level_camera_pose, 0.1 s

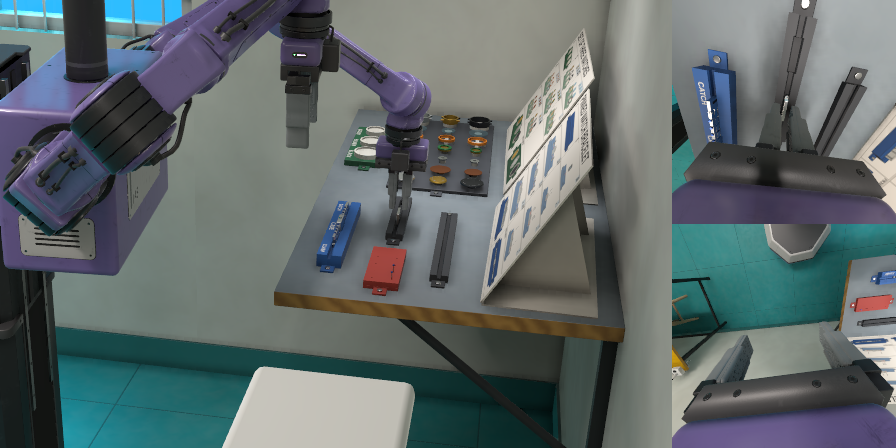R -28 476 1397, 0 100 0, 8 0 100, 94. L 149 819 1971, 0 100 0, 99 0 -16, 14. Base. Camera 868, 1 40 91, 100 -3 0
R493619599500600500508500600094 L537705743500600500599500484014 B500500500

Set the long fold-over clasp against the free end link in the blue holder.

hold
